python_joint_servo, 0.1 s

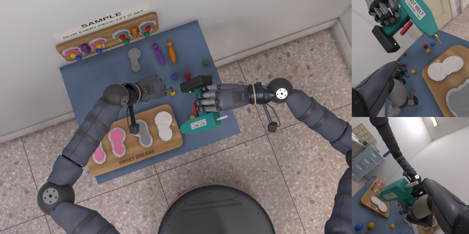R joints 57 35 -59 95 129 -44 -76, 518 30 939, 14 71 -69, -15 71 69, 22, tips 16 27 124, 21 64 125, 4 63 125, -12 62 122, -28 60 109. L joints 80 47 -88 86 107 -53 -50, 587 175 829, 11 2 -99, -20 98 0, 20, tips 17 -23 106, 17 -72 108, 7 -43 74, -10 -40 66, -22 -39 59. Torso joints 598. Base. Camera 318 136 2164, 14 -2 -99, -13 -99 0
right.servo_j([0.987, 0.615, -1.025, 1.654, 2.257, -0.767, -1.332])
right.gripper.move(0.022)
right.move_thumb(0.016, 0.027, 0.124)
right.move_index(0.021, 0.064, 0.125)
right.move_middle(0.004, 0.063, 0.125)
right.move_ring(-0.012, 0.062, 0.122)
right.move_little(-0.028, 0.060, 0.109)
left.servo_j([1.394, 0.822, -1.529, 1.495, 1.861, -0.933, -0.878])
left.gripper.move(0.020)
left.move_thumb(0.017, -0.023, 0.106)
left.move_index(0.017, -0.072, 0.108)
left.move_middle(0.007, -0.043, 0.074)
left.move_ring(-0.010, -0.040, 0.066)
left.move_little(-0.022, -0.039, 0.059)
torso.move(0.598)
base.move(0.000, 0.000, 0.000)

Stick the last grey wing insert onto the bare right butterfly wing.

right.servo_j([0.947, 0.715, -1.017, 1.819, 2.236, -0.710, -1.283])
right.gripper.move(0.007)
right.move_thumb(0.015, 0.060, 0.111)
right.move_index(0.021, 0.048, 0.120)
right.move_middle(0.004, 0.055, 0.121)
right.move_ring(-0.012, 0.058, 0.120)
right.move_little(-0.028, 0.059, 0.108)
left.servo_j([1.391, 0.775, -1.517, 1.344, 1.870, -0.895, -1.042])
left.gripper.move(0.019)
left.move_thumb(0.017, -0.024, 0.107)
left.move_index(0.017, -0.071, 0.108)
left.move_little(-0.021, -0.039, 0.059)
